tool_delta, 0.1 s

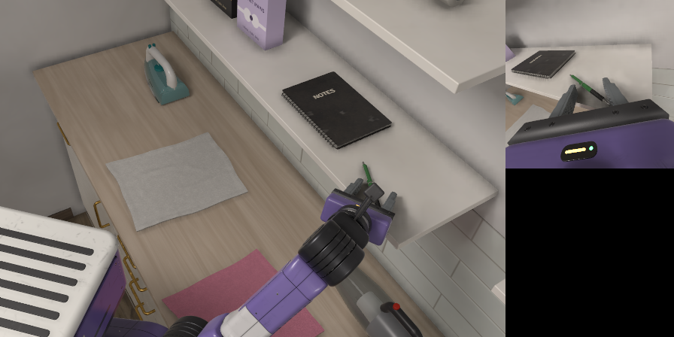R 256 766 668, 45 39 80, 87 0 -49, 56. Camera 1292, 3 73 69, 100 -4 0

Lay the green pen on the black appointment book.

R500499500500500500460
